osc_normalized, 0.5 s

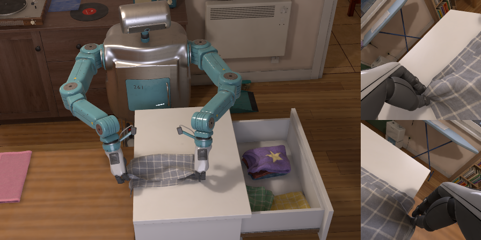R 674 -83 236, -23 18 -96, 97 0 -24, 0, tips 15 39 125, 21 51 126, 4 48 126. L 676 193 235, -24 0 -97, -97 1 24, 0, tips 15 -40 125, 22 -51 126, 4 -47 126. Base. Camera 1961 87 1600, -76 2 -65, 5 100 -2

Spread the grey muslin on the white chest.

[0.093, -0.020, -0.031, 0.002, -0.117, 0.001, 1.00, 0.000, 0.000, 0.000, 0.000, 0.000, 0.000, 0.000, 0.000, 0.000, 0.072, -0.013, -0.012, -0.006, -0.019, -0.001, 1.00, 0.000, 0.000, 0.000, 0.000, 0.000, 0.000, 0.000, 0.000, 0.000, 0.000, 0.000, 0.000]
